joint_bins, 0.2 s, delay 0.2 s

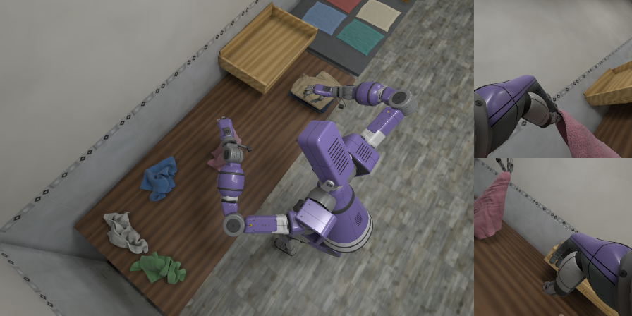R joints 46 129 -55 116 51 27 51, 417 -444 263, 44 15 -88, 84 27 47, 40, tips 15 19 124, 21 74 125, 4 75 125, -12 75 122. L joints 111 45 -67 103 54 -35 34, 635 40 403, 55 -42 -73, -58 44 -69, 0, tips 16 -38 125, 21 -49 125, 6 -46 125, -12 -47 122. Torso joints 423. Base. Camera 171 584 1583, 24 -33 -91, -79 -61 2

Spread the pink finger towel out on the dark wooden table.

128 128 128 128 128 128 128 107 128 128 128 128 128 128 128 128 128 128 128 128 128 128 128 128 128 128 128 1 128 128 128 128 128 128 128 128 128 128 128 128 128 128 128 128
